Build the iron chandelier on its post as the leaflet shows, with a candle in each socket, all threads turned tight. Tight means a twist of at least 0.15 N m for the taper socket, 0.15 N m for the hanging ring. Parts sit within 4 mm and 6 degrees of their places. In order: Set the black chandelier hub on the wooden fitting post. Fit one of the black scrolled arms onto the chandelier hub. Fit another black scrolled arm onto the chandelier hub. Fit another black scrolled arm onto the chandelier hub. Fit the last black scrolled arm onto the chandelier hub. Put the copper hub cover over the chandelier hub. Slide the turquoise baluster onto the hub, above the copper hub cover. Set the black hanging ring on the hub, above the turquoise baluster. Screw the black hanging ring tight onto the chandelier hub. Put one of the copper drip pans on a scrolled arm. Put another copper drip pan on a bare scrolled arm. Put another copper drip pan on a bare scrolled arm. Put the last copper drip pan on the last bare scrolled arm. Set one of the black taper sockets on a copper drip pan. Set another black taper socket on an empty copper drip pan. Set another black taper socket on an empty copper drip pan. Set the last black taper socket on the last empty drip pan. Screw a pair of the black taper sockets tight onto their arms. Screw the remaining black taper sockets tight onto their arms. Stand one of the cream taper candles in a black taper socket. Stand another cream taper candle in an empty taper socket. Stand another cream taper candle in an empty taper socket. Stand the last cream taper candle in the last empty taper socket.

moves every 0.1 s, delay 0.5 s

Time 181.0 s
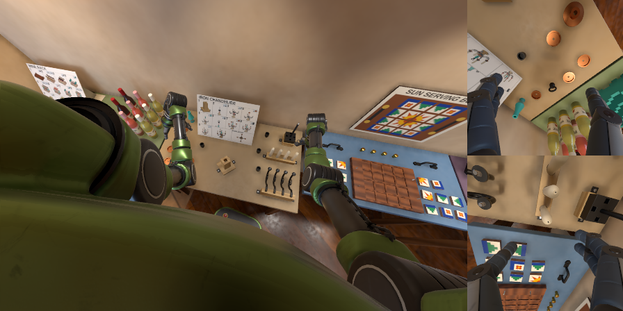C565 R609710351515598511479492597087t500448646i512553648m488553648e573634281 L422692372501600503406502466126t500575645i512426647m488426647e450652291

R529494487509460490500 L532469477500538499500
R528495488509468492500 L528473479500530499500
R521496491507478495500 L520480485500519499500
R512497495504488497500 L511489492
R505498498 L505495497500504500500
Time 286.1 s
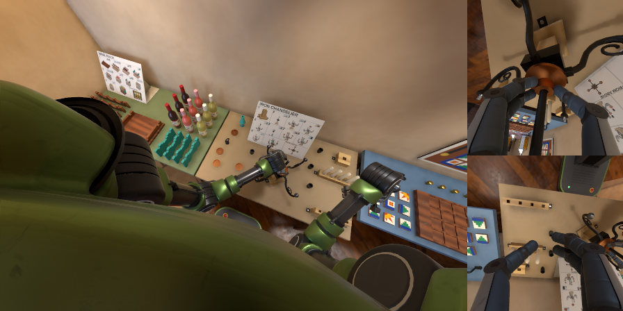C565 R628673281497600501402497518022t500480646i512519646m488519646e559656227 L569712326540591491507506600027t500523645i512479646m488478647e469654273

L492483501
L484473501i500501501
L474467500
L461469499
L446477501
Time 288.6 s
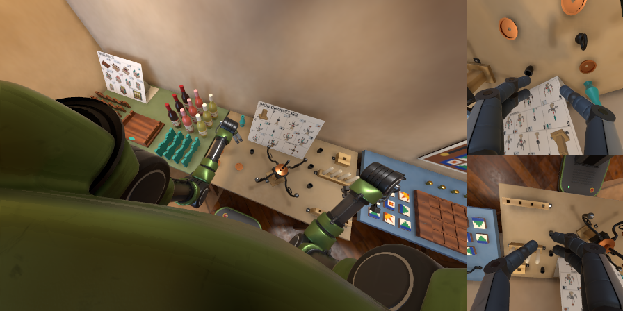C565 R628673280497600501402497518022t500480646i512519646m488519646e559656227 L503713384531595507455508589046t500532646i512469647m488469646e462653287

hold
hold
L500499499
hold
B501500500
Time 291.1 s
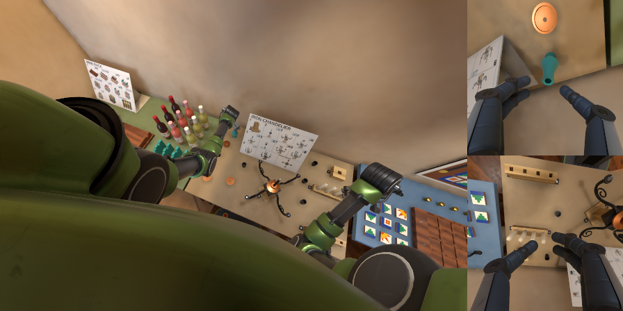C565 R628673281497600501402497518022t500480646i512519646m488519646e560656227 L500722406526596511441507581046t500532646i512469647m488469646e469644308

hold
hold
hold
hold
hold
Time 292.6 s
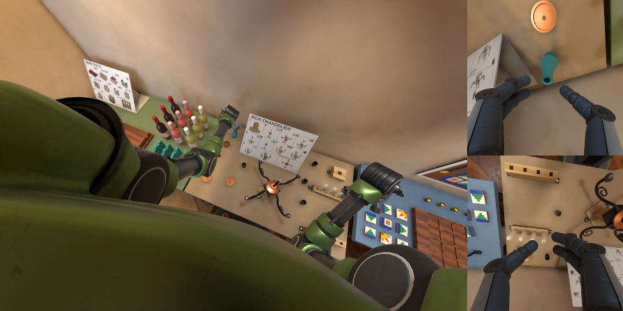C565 R628673280497600501402497518022t500480646i512519646m488519646e559656226 L500722406526596511441507581046t500532646i512469647m488469646e468645307

L502514504
L502520504500499500500
L502521502
L501521500
L500517499
L499511498
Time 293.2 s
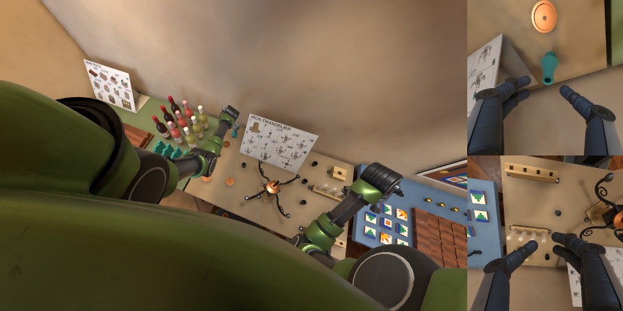C565 R628673280497600501402497518022t500480646i512519646m488519646e559656226 L500723406526596511441507581046t500532646i512469647m488469646e469644308

L499505499
hold
hold
hold
Lt500496500i500505500m500504500
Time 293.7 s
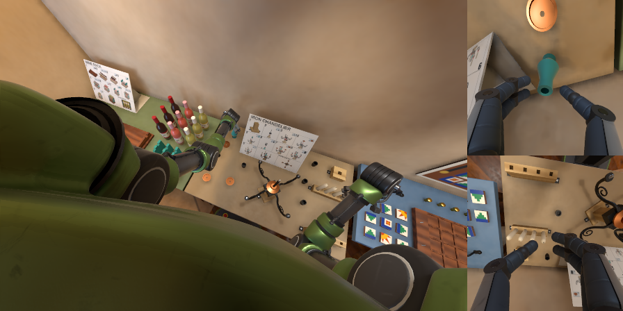C565 R628673280497600501402497518022t500480646i512519646m488519646e559656226 L501731407526596511441507580046t500532646i512469647m488469646e471641313

Lt500495500i500506500m500505500
Lt500495500
Lt500495500i500506500m500505500
Lt500495500i500506500m500505500
Lt500495500i500506500
Lt500495500i500506500m500505500
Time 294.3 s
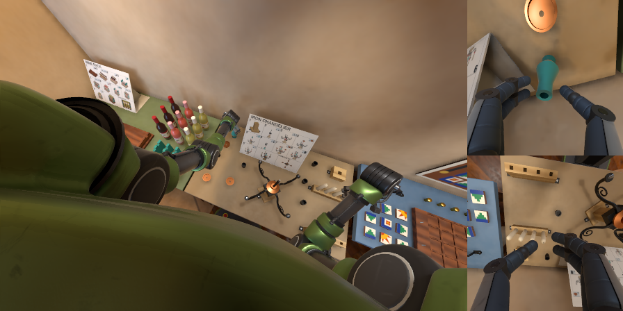C565 R628673280497600501402497518022t500480646i512519646m488519646e559656226 L501733407526596511441507580042t500530646i512471647m488470646e471641313

Lt500495500i500506500m500504500
Lt500495500i500506500m500504500
Lt500495500i500506500m500504500
Lt500499500i500501500m500504501
Li500501499m500504500
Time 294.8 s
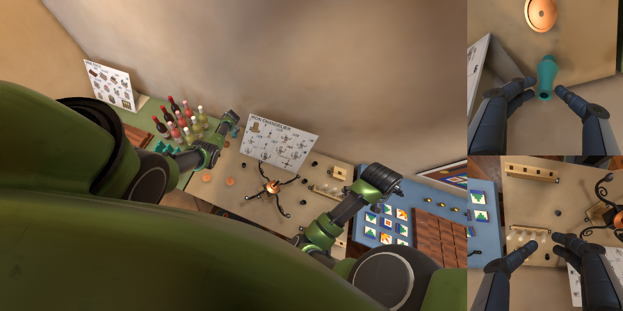C565 R628673280497600501402497518022t500480646i512519646m488519646e559656226 L501733407526596511441507580027t500523646i512480647m488477646e471641313

Lm500505500
Lt500500499m500506499
Lm500505500
Lt500494498i500504499m500503499
Lt500484494i500511496m500508496
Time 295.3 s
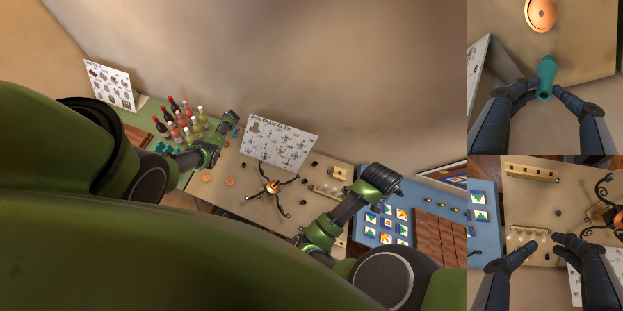C565 R628673280497600501402497518022t500480646i512519646m488519646e559656226 L501732407526596511441507580018t500519646i512484648m488483647e471641313

Lt500481493i500513495m500511495
Li500513495m500512495
Li500514495m500513495
L500496499i500515494
L500486498t500484493m500514494
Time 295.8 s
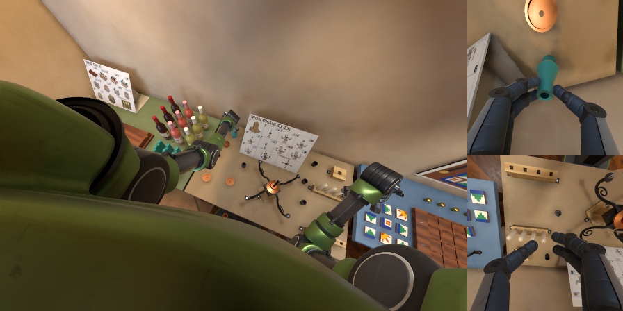C565 R628673280497600501402497518022t500480646i512519646m488519646e559656226 L501733407526596511441507580015t500518645i512485647m488486647e471641313

L500472497500501500500t500483493
L501456490500502500500
L503443483500503499500t500482492i500517493m500515494
L506436475500504499500t500479491i500518492m500517493
L510433469500504500500t500479490i500519492m500517492
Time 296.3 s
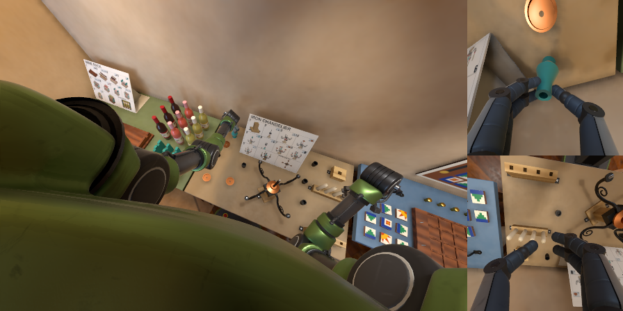C565 R628673280497600501402497518022t500480646i512519646m488519646e559656226 L501732407526596511441507580014t500517645i512485647m488486646e470641312

L514434466500505500500
L517435464499505500500
L521438462499505500500
L524439461499506500500
L528442461499506500500
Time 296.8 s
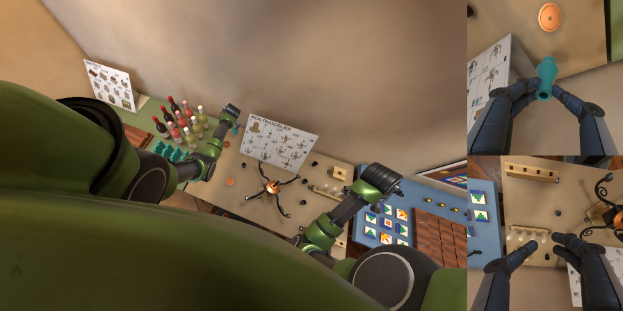C565 R628673280497600501402497518022t500480646i512519646m488519646e559656226 L503710401527596510444507582013t500516645i512485646m488487646e467648299

L531443461499506500500
L536446461499506500500
L540449461499506500500
L545452463500506499500
L549456464500506500500
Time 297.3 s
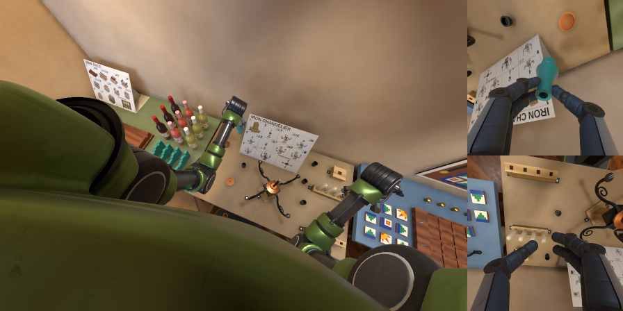C565 R628673280497600501402497518022t500480646i512519646m488519646e559656226 L511685386527596509450507586013t500516644i512485646m488487646e467651291

L554460466499506500500
L558464468499506500500
L562468472499506499500
L565473476500506499500
L567479481500506500500
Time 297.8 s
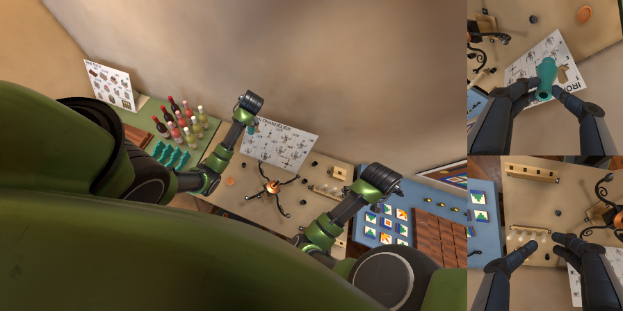C565 R628673280497600501402497518022t500480646i512519646m488519646e559656227 L528665371528596506457506590013t500516644i512485646m488487646e473650290

L570484485500505500500
L571489491500505500500
L572494497500504499500
L571498503500504499500
L568502508500503499500
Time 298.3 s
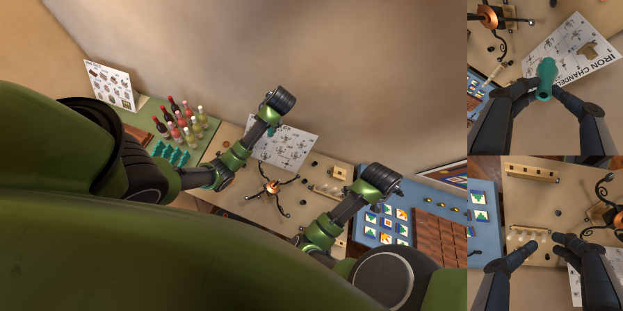C565 R628673280497600501402497518022t500480646i512519646m488519646e559656227 L554653360528596504465507593013t500516644i512485646m488487646e488644294

L558504511t500480491i500520491
L546504512500502499500
L528502509
hold
hold
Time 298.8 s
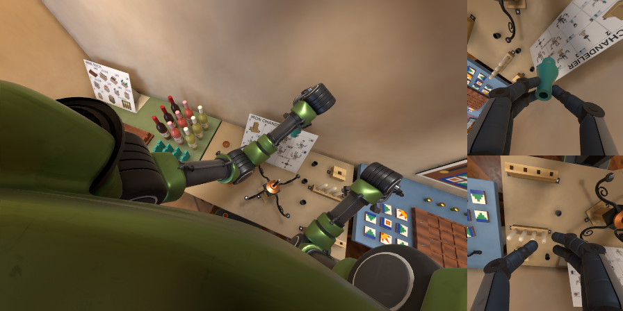C565 R627673280497600501402497518022t500480646i512519646m488519646e559656227 L583651359528596501470507595013t500516644i512485646m488487646e506631299

hold
L498499500
hold
B497500500
B489502500
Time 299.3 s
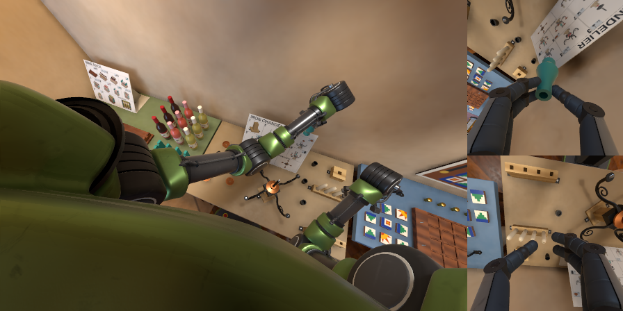C565 R627673280497600501402497518022t500480646i512519646m488519646e558656226 L596652362528596501472508596013t500516644i512486646m488487646e514623302

B477504500
B465505500
B455506500
B447508500
B441509500
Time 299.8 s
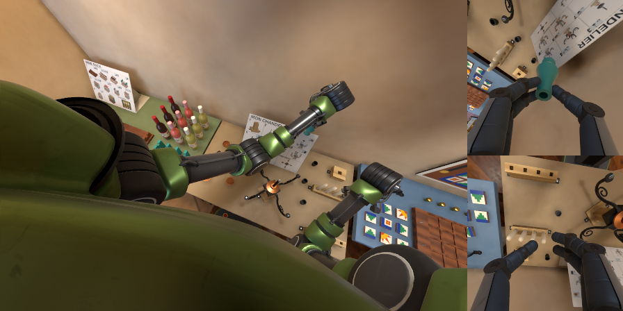C565 R627673280496600501402496518022t500480646i512519646m488519646e558656225 L595653362528596501472508596013t500516644i512486646m488487646e513623300

B437509500
B436509500
B438509500
B442509500
B448508500
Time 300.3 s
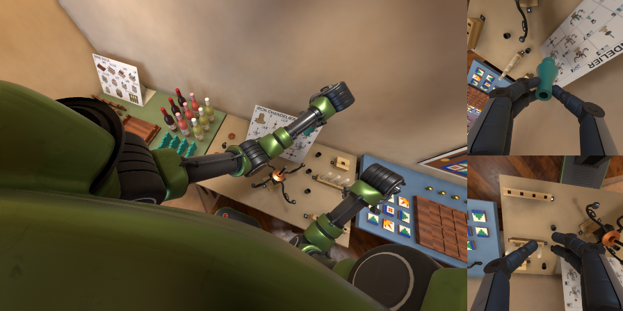C565 R627673280497600501402497518022t500480646i512519646m488519646e558656226 L595652362528596501472507596013t500516644i512486646m488487646e514623302

B456507500
B465505500
B476503500
B489501500
Lt500481492i500520490
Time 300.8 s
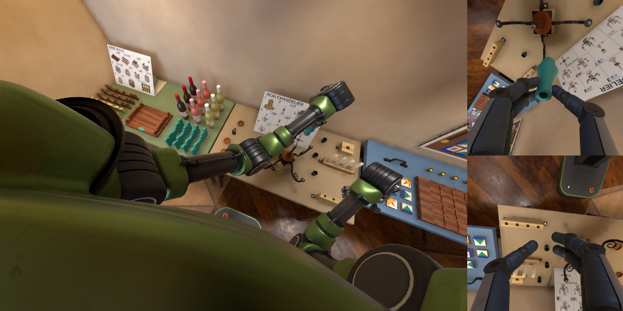C565 R628673281497600501402497518022t500480646i512519646m488519646e559656228 L596652363528596501472507596013t500516644i512486646m488487646e515623303

hold
hold
hold
hold
hold
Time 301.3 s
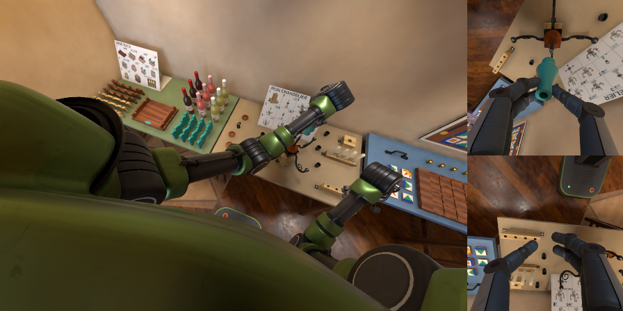C565 R628673281497600501402497518022t500480646i512519646m488519646e560656228 L596652364529596501472507596013t500516645i512486646m488487646e515623304

hold
hold
hold
hold
R498499499
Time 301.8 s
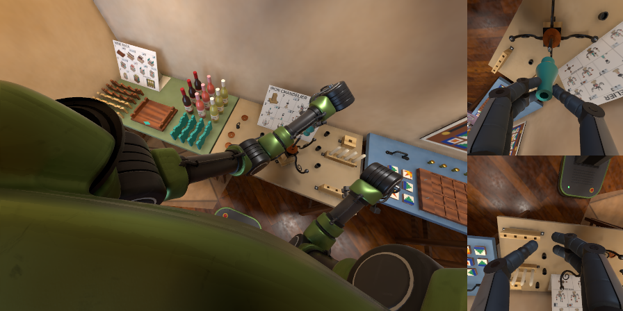C565 R627673280497600501402497518022t500480646i512519646m488519646e559656226 L596652362528596501472507596013t500517645i512486646m488487646e514623302

hold
hold
hold
hold
L498499499
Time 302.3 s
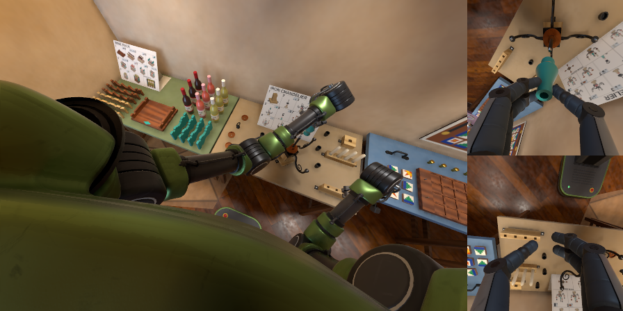C565 R627673280497600501402497518022t500480646i512519646m488519646e558656226 L596652363528596501472508596013t500517645i512486646m488487646e514623302

hold
hold
hold
hold
L498498499
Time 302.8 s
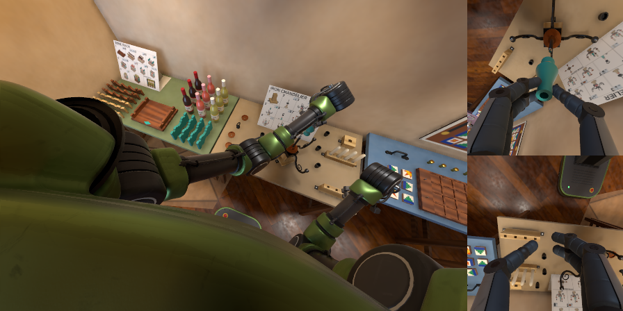C565 R627673280497600501402497518022t500480646i512519646m488519646e559656226 L596652363528596501472507596013t500517645i512486646m488487646e514623302

hold
hold
hold
L490501498500500501500
L483503496501500502500
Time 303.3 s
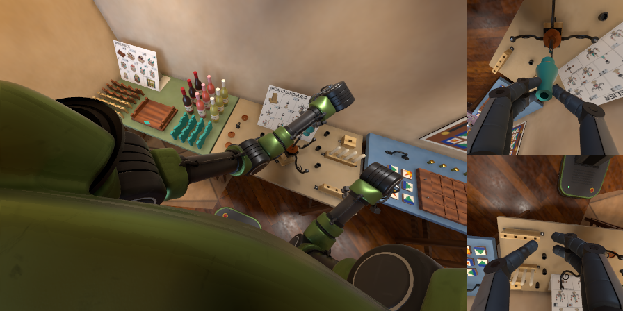C565 R627673280497600501402497518022t500480646i512519646m488519646e559656226 L596652362528596501472507596013t500517645i512486646m488487646e514623302

L482506495501500503500
L487508496501500503500
L492509497500500503500
L496510498
L498510499
L498511499
L498513499
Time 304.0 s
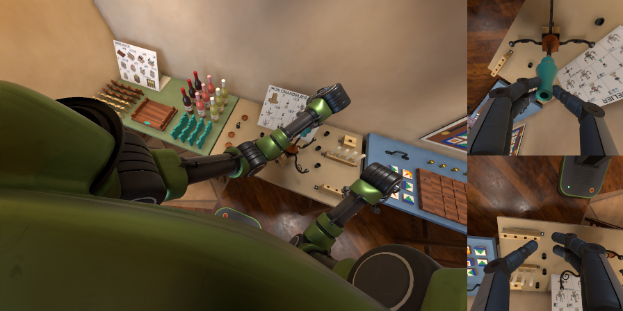C565 R627673280497600501402497518022t500480646i512519646m488519646e559656226 L591654362526597502472506596013t500517645i512486646m488487646e512626300

L498517499
L498523499
L498529499
L498532499
L498533500
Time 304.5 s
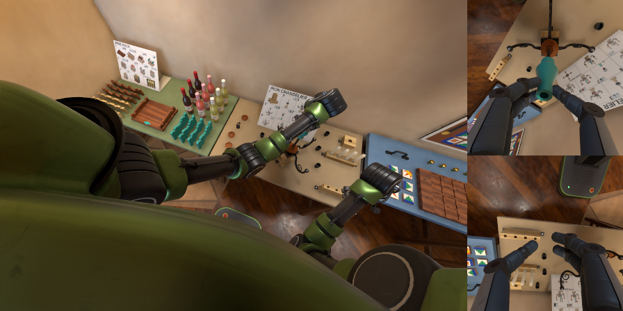C565 R627673280497600501402497518022t500480646i512519646m488519646e558656226 L591659361524597501472506596013t500517645i512486646m488487646e511627300

L498534500
L498534499
L498532499
L498529499
L498523499
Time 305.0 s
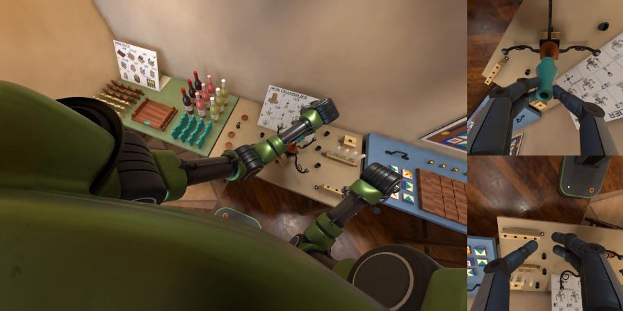C565 R627673280497600501402497518022t500480646i512519646m488519646e559656226 L591671361524597501472506596013t500517645i512486646m488487646e509629299

L498517499
L498510499
hold
hold
hold
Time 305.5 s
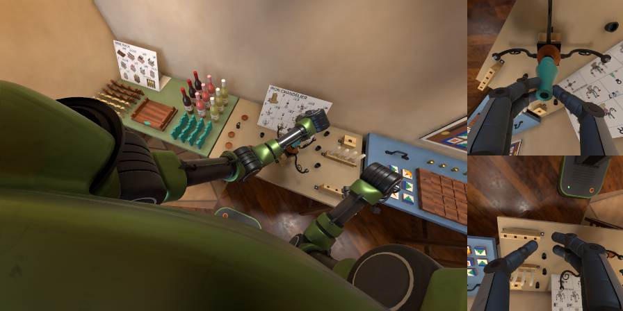C565 R627673280497600501402497518022t500480646i512519646m488519646e558656226 L591684361524597501472506596013t500517645i512486646m488487646e508630298

hold
Lt500490497i500510496m500509497
Lt500499500i500501500m500501500
Lt500501500i500499500m500499500
L498499500t500502500i500497500m500497500
Lt500503499i500497499m500497499
Lt500508500i500491500m500490500
Lt500514500i500484500m500481500
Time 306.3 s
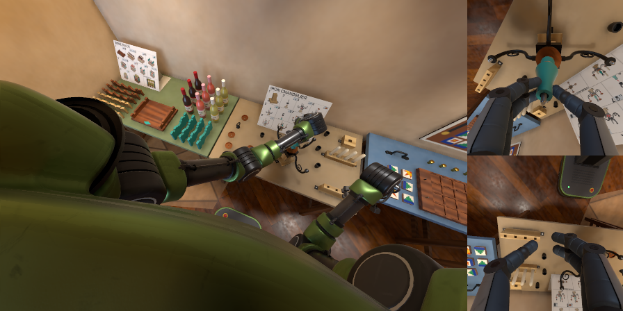C565 R627673280497600501402497518022t500480646i512519646m488519646e558656226 L591687361524597501472506596014t500518645i512486646m488487646e508630298

Lt500511500i500486500m500484500
Lt500507500i500491500m500491500
hold
hold
hold
L498493499
